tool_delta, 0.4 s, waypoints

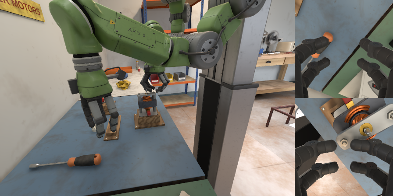R 25 208 601, 0 100 0, -92 0 40, 17, tips 18 -17 131, 18 17 131, -18 17 130, -18 -16 130. L -135 193 307, 0 100 0, 63 0 -77, 45, tips 18 30 146, 18 -31 147, -18 -30 146, -18 30 147. Base. Camera 1174, -2 37 93, 100 6 0

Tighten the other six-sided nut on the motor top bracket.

R500501503501499500489t500506500i500495499m500495500r500505500 L500500500500500500499t500499500i500501500m500501500r500500500 B500500500
